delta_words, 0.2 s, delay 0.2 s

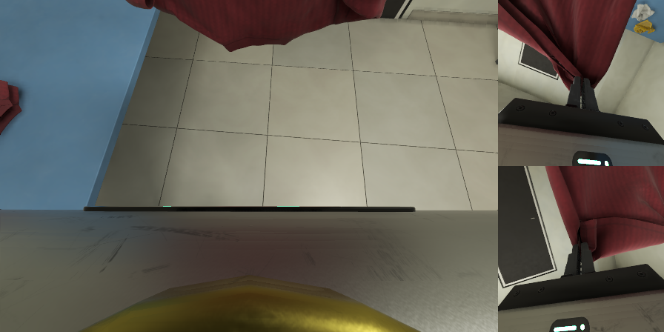R 175 -169 433, -31 34 89, -94 0 -33, 4. L -191 -238 448, 26 26 93, -96 16 22, 5. Base. Head 0 69. Camera 1334, 0 93 36, 100 0 0

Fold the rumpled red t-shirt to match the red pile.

R left 2 away 1 tipaway 0 close 4 L left 2 tipaway 0 close 1 B500500580
